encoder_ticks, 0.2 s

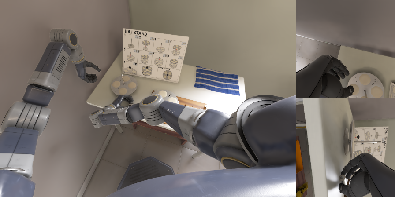R joints -30 51 -83 27 8 -94 73, 511 -39 15, -3 -75 -66, 97 -17 15, 18, tips 14 29 124, 21 63 126, 4 62 125, -13 60 122, -28 64 109. L joints 9 69 -49 48 46 -97 129, 648 91 205, 20 -61 -76, 14 -75 64, 26, tips 15 -26 125, 21 -68 125, 4 -67 125, -13 -68 121, -28 -70 109. Torso joints 643. Base. Camera 100 -21 710, 50 -17 -85, -32 -95 0
1712,2630,1107,2358,2138,974,2874,18,14,29,124,21,63,126,4,62,125,-13,60,122,-28,64,109,2150,2829,1487,2591,2572,946,3518,26,15,-26,125,21,-68,125,4,-67,125,-13,-68,121,-28,-70,109,643,0,0,2048

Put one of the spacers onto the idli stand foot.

1709,2630,1108,2351,2139,980,2874,11,15,33,124,21,57,126,4,57,125,-13,54,122,-28,58,109,2150,2830,1487,2589,2572,947,3517,26,15,-26,125,20,-68,125,4,-67,125,-12,-68,122,-28,-69,109,643,0,0,2048
